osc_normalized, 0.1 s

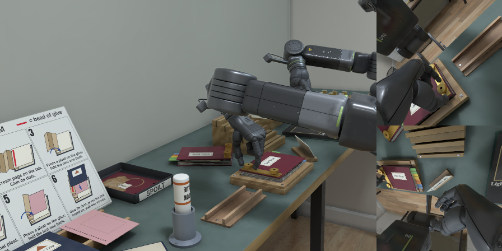R 418 -279 181, -69 71 -12, 17 0 -99, 26, tips 16 26 125, 21 67 126, 4 67 125, -12 68 121, -27 69 110. L 458 52 59, 0 0 -100, 99 -17 0, 20, tips 15 -23 124, 15 -71 126, 7 -44 68, -10 -41 59, -22 -41 54. Base. Camera -93 1082 495, 57 -78 -26, -82 -57 -6

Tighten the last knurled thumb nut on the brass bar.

[0.000, 0.000, 0.000, 0.000, 0.000, 0.000, 0.46, 0.000, 0.000, 0.000, 0.000, 0.000, 0.000, 0.000, 0.000, 0.000, 0.000, 0.000, 0.000, 0.000, 0.000, 0.000, 0.002, 0.000, 0.001, -0.012, -0.007, 0.308, 0.58, 0.000, 0.000, 0.000, 0.000, 0.000, 0.000, 0.000, 0.001, 0.013, 0.000, 0.000, 0.000, 0.000, -0.006, 0.016, 0.000, 0.000, 0.000]
